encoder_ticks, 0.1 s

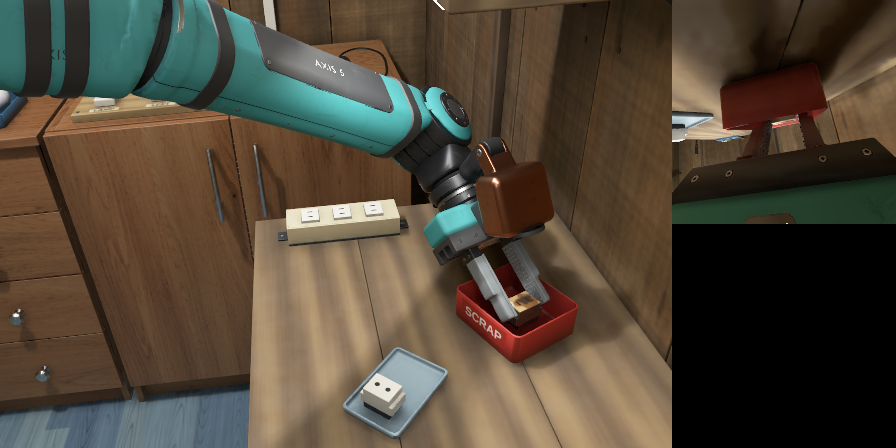R joints 9 10 111 -53 79 121, 641 -267 837, -27 -75 -61, 94 -34 1, 36. Camera 137 -481 1290, 60 58 -55, 66 -75 -6
2148,2164,3307,1448,2951,3430,36

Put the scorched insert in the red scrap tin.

2149,2167,3313,1447,2944,3438,24
